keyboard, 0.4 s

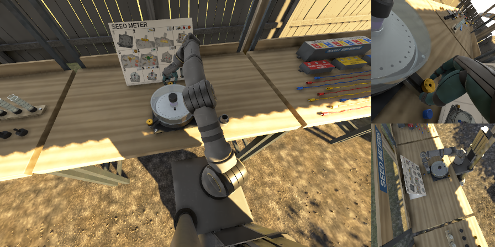R -83 456 540, -3 100 0, -98 -3 -21, 21, tips 13 16 104, 13 63 105, 5 37 62. Base. Head -10 58. Camera 519, 0 85 53, 100 0 0

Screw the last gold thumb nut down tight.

> a1 r1 q2 x9 thumb 0 5 0 index 0 -7 0
